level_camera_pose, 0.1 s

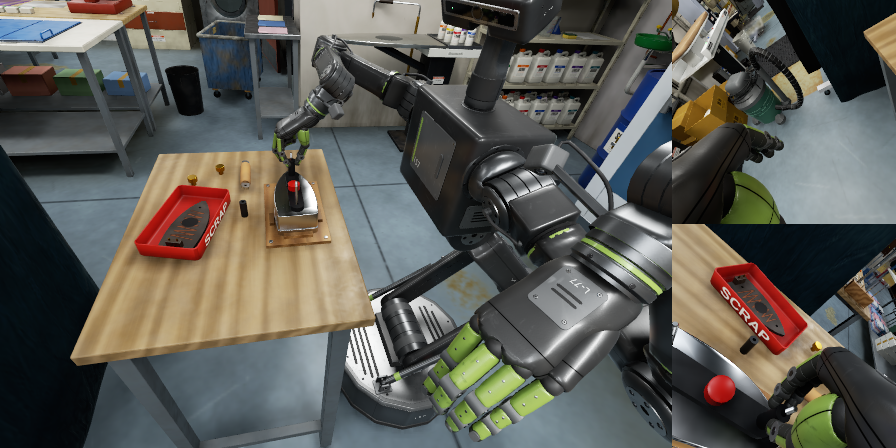R -87 433 745, -3 100 2, -98 -2 -19, 8, tips 15 34 124, 24 56 125, 6 58 125, -10 43 56, -22 42 51. L 165 308 154, -1 100 0, 89 1 45, 96, tips 15 12 123, 21 -106 124, 4 -106 125, -13 -107 122, -28 -104 102. Base. Camera 1406, 4 65 76, 100 -6 0
R478608436497600502402498481008t500500500i500500500m500500500r500500500l500500500 L541577288499600500589501545096t500500500i500500500m500500500r500500500l500500500 B500500500

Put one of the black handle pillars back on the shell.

R478608436497600502402498481000t501507498i499496499m500497499l501499500
